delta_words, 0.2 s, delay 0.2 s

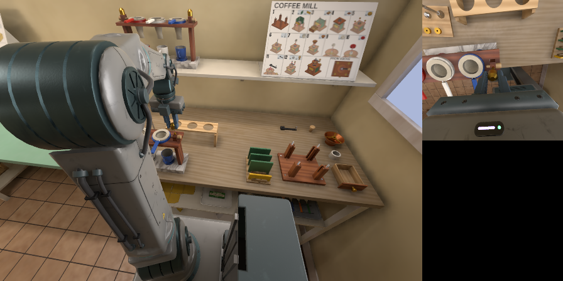R -153 405 481, 1 100 1, 99 -1 -14, 21. Base. Head -83 46. Camera 1533, 0 72 70, 100 0 0

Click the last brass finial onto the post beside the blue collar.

R right 1 down 10 near 2 tipnear 1 close 21 B500500500
